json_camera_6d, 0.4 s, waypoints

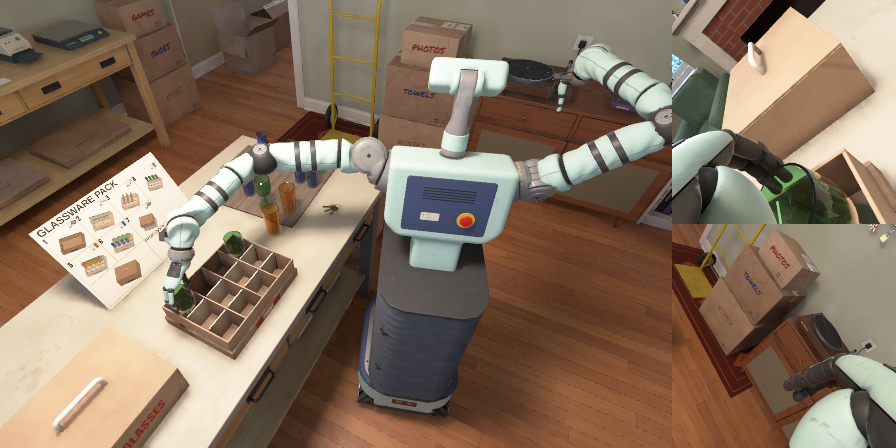R 717 -396 1241, 1 70 71, 16 -70 69, 81, tips 13 -10 103, 18 89 104, 3 90 105. L -423 196 1038, 3 70 71, 22 -70 68, 52, tips 13 -6 104, 17 -70 105, 3 -70 105. Base. Camera 1768, -1 -70 -71
{"right": {"position": [0.717, -0.396, 1.241], "rotation": [-0.986, -0.111, 0.123, 0.165, -0.701, 0.694], "gripper": 0.081, "thumb": [0.013, -0.010, 0.103], "index": [0.018, 0.089, 0.104], "middle": [0.003, 0.090, 0.105]}, "left": {"position": [-0.423, 0.196, 1.038], "rotation": [-0.976, -0.133, 0.172, 0.216, -0.697, 0.684], "gripper": 0.052, "thumb": [0.013, -0.006, 0.104], "index": [0.017, -0.070, 0.105], "middle": [0.003, -0.070, 0.105]}, "base": [0.000, 0.000, 0.000]}

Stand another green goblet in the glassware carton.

{"right": {"position": [0.716, -0.396, 1.241], "rotation": [-0.986, -0.111, 0.122, 0.165, -0.703, 0.692], "gripper": 0.081, "thumb": [0.013, -0.010, 0.103], "index": [0.018, 0.089, 0.104], "middle": [0.003, 0.090, 0.105]}, "left": {"position": [-0.424, 0.180, 1.026], "rotation": [-0.976, -0.133, 0.173, 0.216, -0.697, 0.683], "gripper": 0.069, "thumb": [0.013, 0.004, 0.104], "index": [0.017, -0.082, 0.105], "middle": [0.003, -0.082, 0.105]}, "base": [0.000, 0.000, 0.000]}
